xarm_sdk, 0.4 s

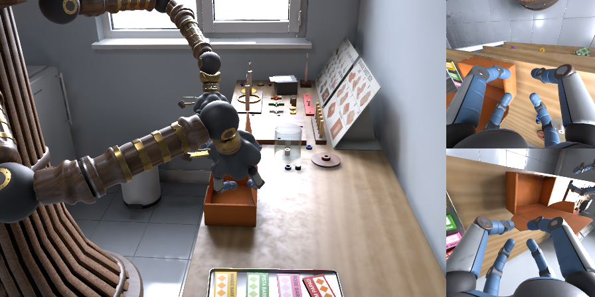R 719 -202 230, 11 59 -80, 62 59 52, 46, tips 0 -33 179, 33 0 179, 0 33 179, -32 0 179. L 590 190 127, 7 -40 -91, -71 62 -33, 68, tips 0 44 179, 43 0 179, 0 -43 179, -44 0 179. Base. Camera 798 -1160 799, -12 88 -45, 99 11 -3
right.set_servo_cartesian([718.9, -202.5, 230.3, 147.1, -17.7, 144.5])
right.set_gripper_position(199)
right.move_thumb(0.0, -32.8, 179.0)
right.move_index(32.7, -0.1, 178.8)
right.move_middle(0.2, 32.7, 179.2)
right.move_ring(-32.5, 0.3, 179.3)
left.set_servo_cartesian([590.0, 190.1, 126.6, -160.3, -13.8, -135.8])
left.set_gripper_position(295)
left.move_thumb(0.0, 43.9, 179.1)
left.move_index(42.7, -0.4, 179.3)
left.move_middle(0.2, -43.5, 179.1)
left.move_ring(-44.4, 0.0, 179.0)
base.move(0.0, 0.0, 0.0)

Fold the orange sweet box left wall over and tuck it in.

right.set_servo_cartesian([732.4, -190.9, 214.0, 145.2, -18.3, 145.3])
right.set_gripper_position(191)
right.move_thumb(0.0, -32.1, 179.0)
right.move_index(31.4, 0.0, 178.8)
right.move_middle(0.2, 31.6, 179.2)
right.move_ring(-31.8, 0.2, 179.3)
left.set_servo_cartesian([595.0, 169.3, 121.1, -156.2, -16.0, -135.9])
left.set_gripper_position(216)
left.move_thumb(0.0, 35.4, 177.9)
left.move_index(32.5, -0.4, 177.5)
left.move_middle(0.2, -34.0, 177.3)
left.move_ring(-35.3, 0.0, 177.2)
base.move(-0.1, -0.1, 0.0)
